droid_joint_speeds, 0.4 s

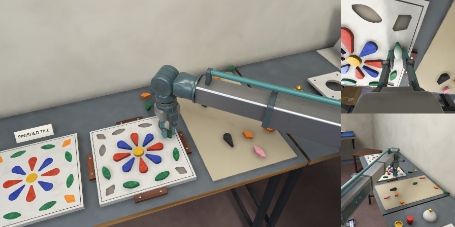R joints -39 91 172 174 0 -90 36, 683 503 32, 1 1 -100, 4 -100 0, 20. Torso joints 557. Base. Camera 69 776 780, 65 -30 -70, -46 -89 -4

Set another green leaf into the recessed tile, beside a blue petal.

[0.00, 0.00, 0.000, 0.000, 0.00, 0.00, 0.00, 0.67, 0.000, 0.000, 0.000, 0.000]
